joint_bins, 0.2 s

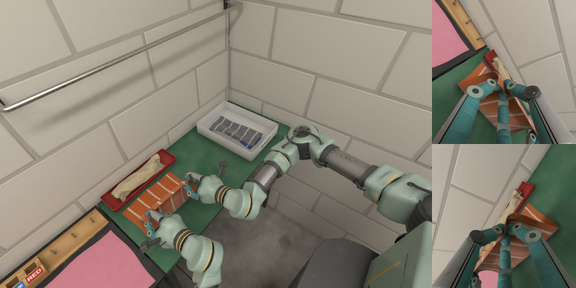R joints 78 27 -101 111 29 -100 -49, 646 -83 966, 96 1 -27, -27 -1 -96, 0, tips 0 -5 148, 6 7 148, -6 7 145. L joints 31 7 -33 111 6 -85 -120, 645 88 966, 96 0 -28, 28 0 96, 0, tips 0 6 148, 6 -5 147, -7 -6 148. Torso joints 349. Base. Camera 260 215 1625, 45 -53 -72, -78 -62 -3

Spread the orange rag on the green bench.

120 128 127 132 121 121 133 29 128 128 128 128 128 128 128 128 128 119 131 124 133 118 134 132 33 128 128 128 128 128 128 128 128 128 128 128 128 128
